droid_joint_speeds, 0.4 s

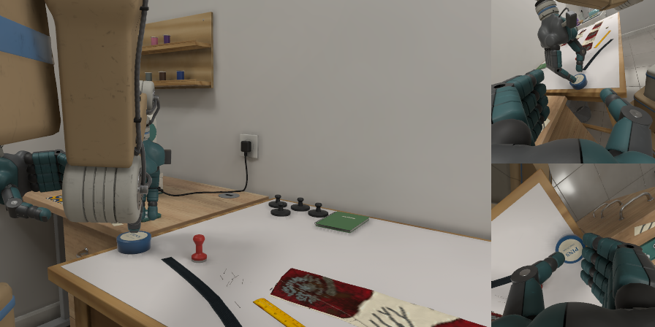R joints 8 -4 111 0 -112 -8, 433 -192 838, 10 7 -99, 98 18 11, 33, tips 0 -31 180, 43 28 183, 14 28 183, -14 28 183, -43 28 183. L joints 32 5 48 81 -98 -39, 485 -17 877, -28 -93 -24, -84 36 -40, 109, tips 0 69 181, 43 -66 184, 14 -66 184, -14 -66 184, -43 -66 184. Torso joints 579. Camera -464 -364 1098, 98 -9 -16, -9 -100 1

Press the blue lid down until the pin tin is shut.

[0.10, -0.09, -0.29, -0.24, -0.02, -0.04, 0.78, 0.000, 0.000, 0.000, 0.000, 0.000, 0.000, 0.000, 0.000, 0.000, 0.000, 0.000, 0.000, 0.000, 0.000, 0.000, -0.01, 0.00, 0.01, 0.00, 0.00, 0.00, 0.30, 0.000, 0.000, 0.000, 0.000, 0.000, 0.000, 0.000, 0.000, 0.000, 0.000, 0.000, 0.000, 0.000, 0.000, 0.000, 0.000]
